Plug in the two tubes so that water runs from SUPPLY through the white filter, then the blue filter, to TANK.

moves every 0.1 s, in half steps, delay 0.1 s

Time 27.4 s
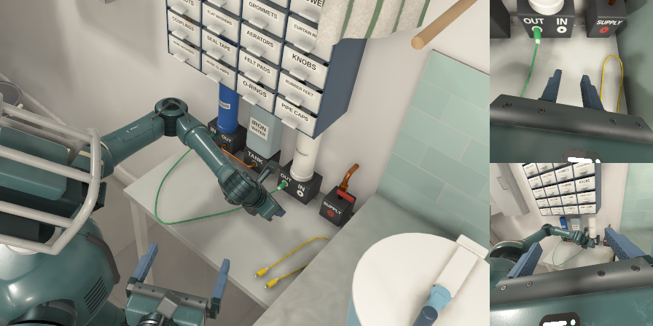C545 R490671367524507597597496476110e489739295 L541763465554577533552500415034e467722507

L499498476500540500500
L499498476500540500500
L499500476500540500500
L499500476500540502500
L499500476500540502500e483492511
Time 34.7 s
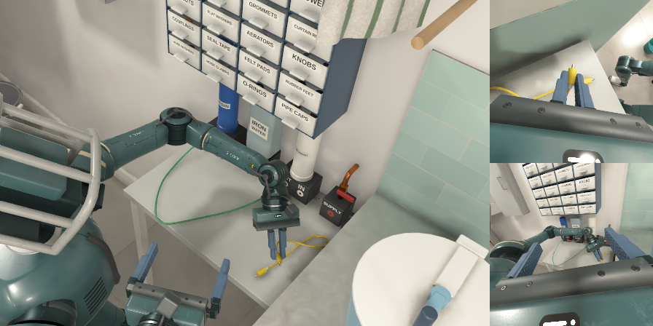C545 R490671367524507597597496476110e489739295 L540769431514580441403500477013e469727505

L506494528500460500500
L506494528500460500500
L504498528500462500500
L506498528500460500500
L506498528502460500500
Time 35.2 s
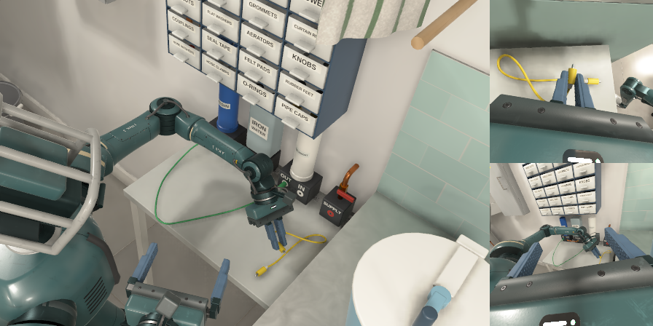C545 R490671367524507597597496476110e489739295 L542768438534580450418500443013e462724511

L504498528502460500500
L504498528500460500500
L504500528500460500500
L504500530500460500500e492492505
L506500530500460500500e496488504
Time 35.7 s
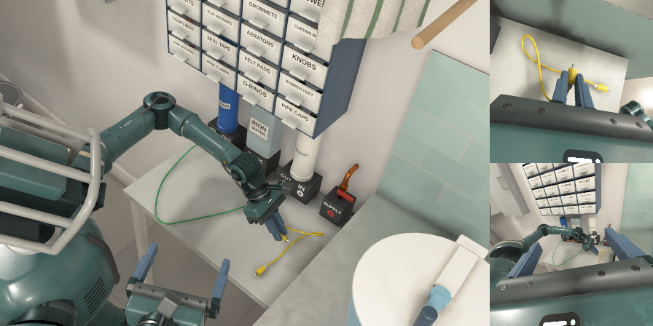C545 R490671367524507597597496476110e489739295 L543768446550580466444500417013e458722514

L506500528500460500500
L504504528500460500500
L504502528500460500500
L504504530500460500500
L504504528500460500500
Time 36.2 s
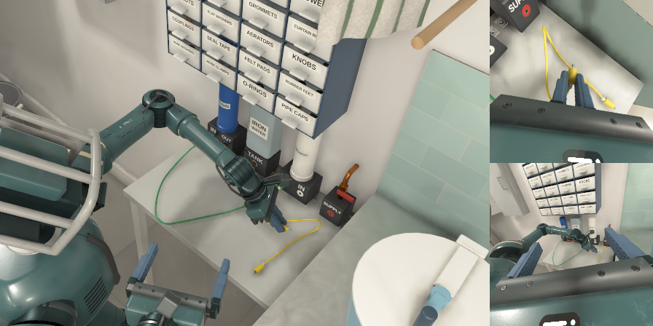C545 R490671367524507597597496476110e490739295 L544768454559580486477500403013e458721514

L504504528500460500500
L504504528502460500500
L504506528502460500500
L504508526500460500500
L504508528500460500500
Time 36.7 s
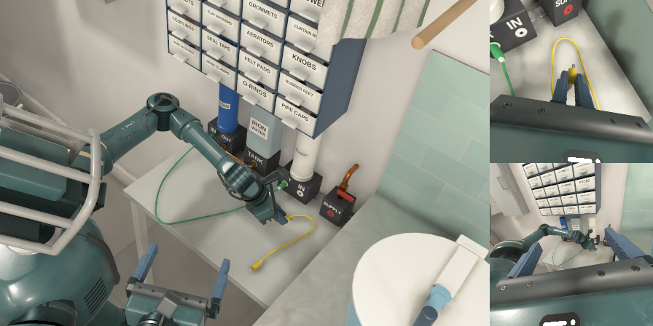C545 R490671367524507597597496476110e490739295 L546769462560580509514501401013e461722512

L504508528500460500500
L504508526500462500500
L504508526500462500500e521496483
L504510526502460500500e523500479
L506508526502460500500e523502479
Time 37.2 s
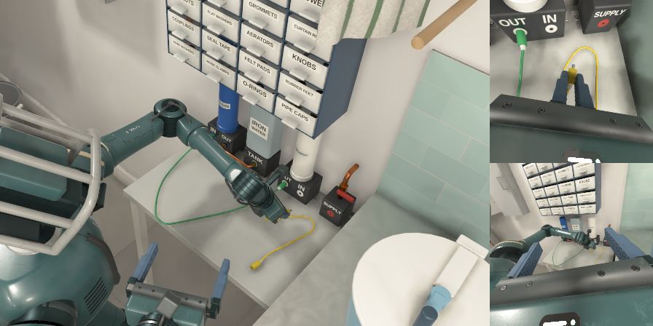C545 R490671367524507597597496476110e490739295 L547772469552580529548500412013e466723508

L510512531500460500500
L514512537500464500500
L520510539500474500500
L524510540500486500500
L520508529
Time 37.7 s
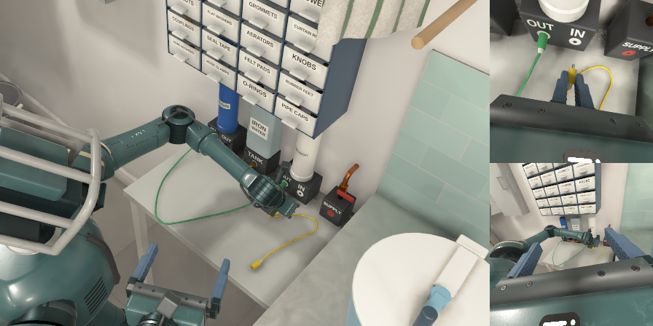C545 R490671367524507597597496476110e490739295 L551774478540580545574500433013e472725502

L511504519
hold
L502500502
hold
hold
L506498506
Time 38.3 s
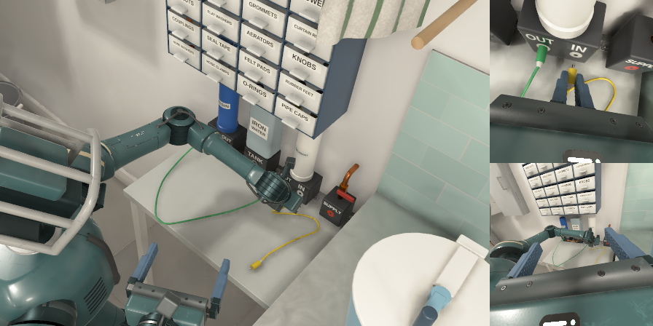C545 R490671367524507597597496476110e490739295 L554775482539580545576500435013e472725502

L511496513
L511498513
L509500509
L507500508
L507500508
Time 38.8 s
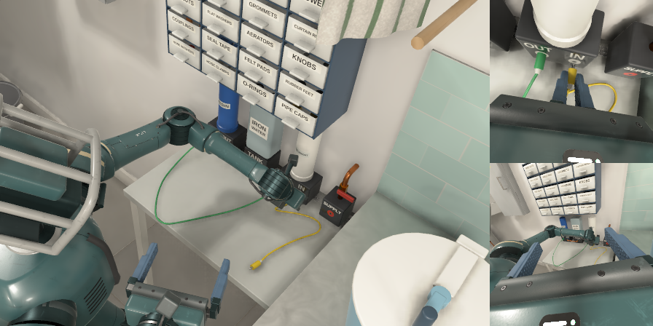C545 R490671367524507597597496476110e490739295 L556775485539580545576500435013e472725502

L509500513502500498500
L511500517
L513498521502498496500
L515498525
L516498531506496494500
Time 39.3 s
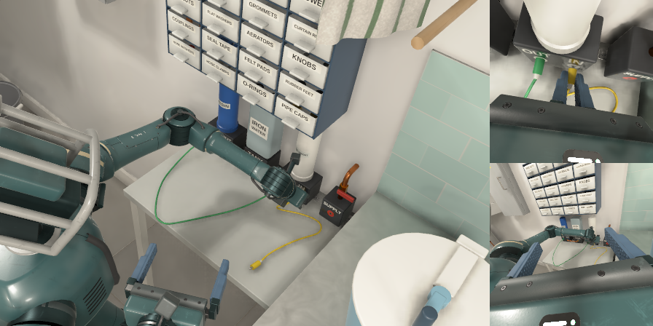C545 R490671366524507597597496476110e489739295 L557775486539580545576500434013e472725502

L518498535508496493500
L518498537
L514498535506496492500
hold
L514498533
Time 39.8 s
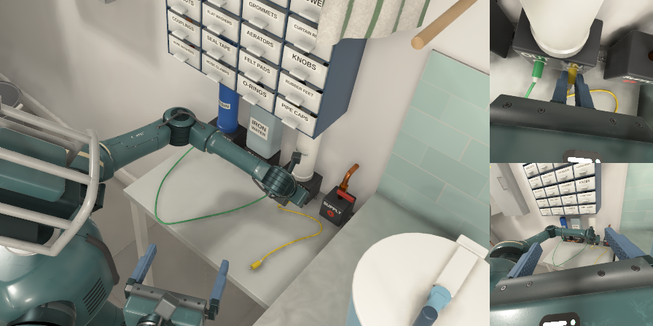C545 R490670366524507597597496476110e489739295 L558775487539580546576500435013e473725502

L511498525506496496500
L505498512504498498500
L502498504502500498500
L498498496500500500500
L498498496
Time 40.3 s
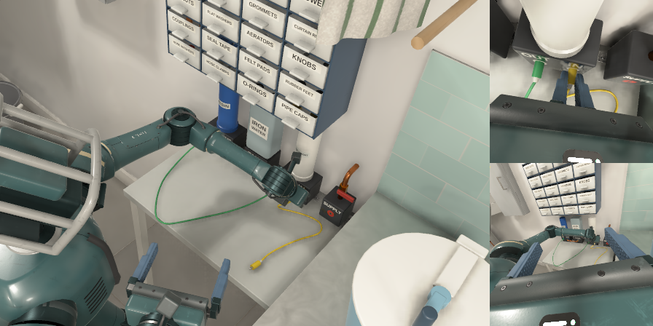C545 R490671367524507597597496476110e490739295 L558775487539580546576500435013e473725502

hold
L498498496
hold
L498498496500502500521
L498500498
L500500498500500500500
L500496500500498500500
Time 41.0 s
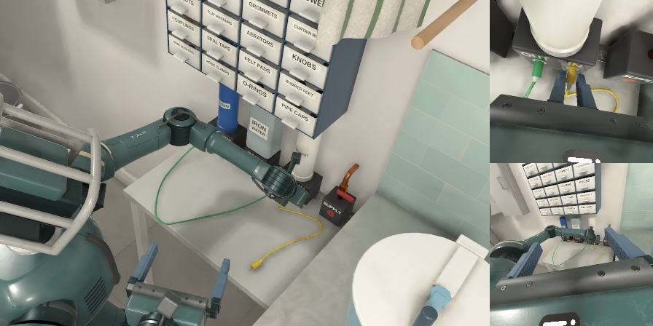C545 R490671367524507597597496476110e490739295 L558775487539580545575500434023e472725502

L496488496
L489476485
L482468475
L476466464
L473468456
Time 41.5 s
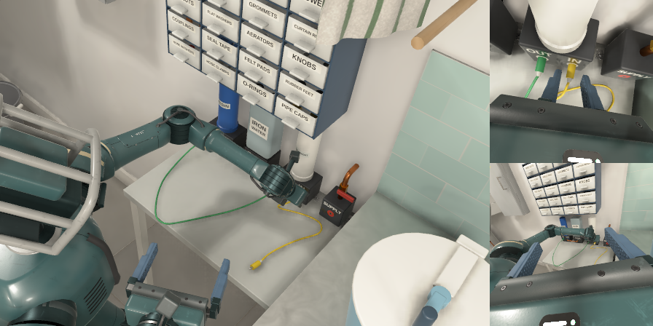C545 R490671367524507597597496476110e489739295 L556771484539580546576500435034e472724502

L471474450
L471480448500502498500
L475488452500512498500
L478492459500524500500e491490509
L486496469500532502500
